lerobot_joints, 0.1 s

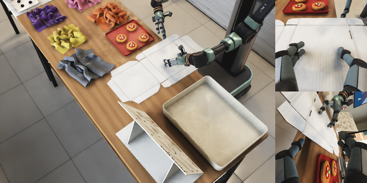R joints -5 21 92 90 -61 -62, 494 -163 838, 45 83 -33, 45 10 89, 92, tips 0 -55 146, 12 54 147, -12 54 147. L joints 25 -5 69 46 -87 1, 560 13 821, 6 -78 -63, -100 -2 -8, 90, tips 0 54 145, 12 -52 147, -12 -53 147. Torso joints 707. Base. Camera 1364 824 2133, -32 -47 -82, -81 59 -3
{"right_j1.pos": -4.7, "right_j2.pos": 20.8, "right_j3.pos": 92.5, "right_j4.pos": 90.2, "right_j5.pos": -61.5, "right_j6.pos": -61.7, "right_grip.pos": 73, "right_thumb_x.pos": 0.0, "right_thumb_y.pos": -55.3, "right_thumb_z.pos": 145.8, "right_index_x.pos": 11.5, "right_index_y.pos": 54.4, "right_index_z.pos": 146.7, "right_middle_x.pos": -11.5, "right_middle_y.pos": 53.9, "right_middle_z.pos": 146.8, "left_j1.pos": 24.5, "left_j2.pos": -5.3, "left_j3.pos": 68.8, "left_j4.pos": 46.1, "left_j5.pos": -87.0, "left_j6.pos": 1.0, "left_grip.pos": 71, "left_thumb_x.pos": 0.0, "left_thumb_y.pos": 54.2, "left_thumb_z.pos": 145.2, "left_index_x.pos": 11.5, "left_index_y.pos": -52.3, "left_index_z.pos": 146.9, "left_middle_x.pos": -11.5, "left_middle_y.pos": -53.0, "left_middle_z.pos": 146.6, "t1.pos": 706.5, "forward.pos": 0.0, "left.pos": 0.0, "turn_left.pos": 0.0}

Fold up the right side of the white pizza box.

{"right_j1.pos": -6.5, "right_j2.pos": 17.5, "right_j3.pos": 94.4, "right_j4.pos": 89.7, "right_j5.pos": -59.1, "right_j6.pos": -64.8, "right_grip.pos": 74, "right_thumb_x.pos": 0.0, "right_thumb_y.pos": -55.0, "right_thumb_z.pos": 145.8, "right_index_x.pos": 11.5, "right_index_y.pos": 54.1, "right_index_z.pos": 146.6, "right_middle_x.pos": -11.5, "right_middle_y.pos": 53.5, "right_middle_z.pos": 146.7, "left_j1.pos": 23.8, "left_j2.pos": -5.5, "left_j3.pos": 67.5, "left_j4.pos": 44.8, "left_j5.pos": -85.1, "left_j6.pos": -0.8, "left_grip.pos": 70, "left_thumb_x.pos": 0.0, "left_thumb_y.pos": 51.6, "left_thumb_z.pos": 146.0, "left_index_x.pos": 11.5, "left_index_y.pos": -52.2, "left_index_z.pos": 146.8, "left_middle_x.pos": -11.5, "left_middle_y.pos": -54.4, "left_middle_z.pos": 146.8, "t1.pos": 705.4, "forward.pos": 0.0, "left.pos": 0.0, "turn_left.pos": 0.0}
